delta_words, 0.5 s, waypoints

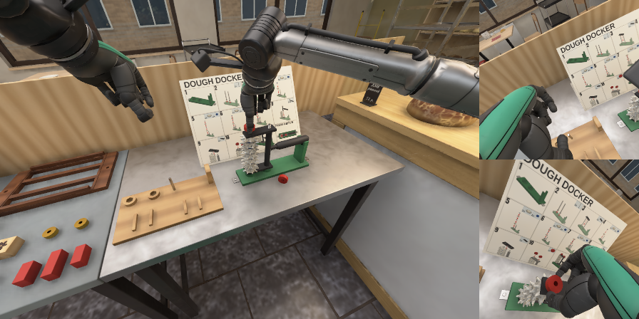R 17 222 414, -1 100 0, 0 0 100, 16, tips 17 25 124, 15 69 125, 6 45 69, -10 42 61, -22 41 55. L -177 138 318, 25 96 9, 35 0 -94, 25, tips 16 -19 106, 16 -75 108, 7 -44 74, -10 -40 66, -21 -40 59. Base. Head 10 24. Camera 418, -3 64 77, 100 5 0

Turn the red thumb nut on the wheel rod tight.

R right 0 tipaway 0 close 7t479505500i518494500m500500501r500500500l500500499 L right 0t500500500m500500500r500500500l499500499 B500500500 E499500
